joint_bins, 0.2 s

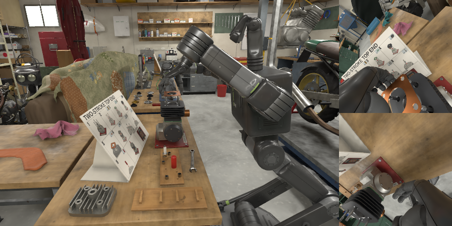R joints 118 75 -110 87 -32 92 -93, 414 -304 223, -26 97 0, 2 1 -100, 66, tips 15 6 124, 24 87 125, 6 88 126, -10 40 66, -21 39 59. L joints 133 -5 -93 95 90 -96 99, 398 -107 259, -1 15 -99, -100 -7 0, 80, tips 15 -2 124, 21 -96 125, 4 -97 125, -12 -94 122, -28 -93 108. Torso joints 205. Base. Camera 370 893 499, 4 -94 -33, -100 -4 -2

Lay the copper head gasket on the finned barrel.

128 128 128 128 128 128 128 176 128 128 128 128 128 128 128 128 128 128 128 128 128 128 128 127 127 126 130 126 128 131 172 128 128 128 128 128 128 128 128 128 128 128 128 128 128 128 128 128 128 128
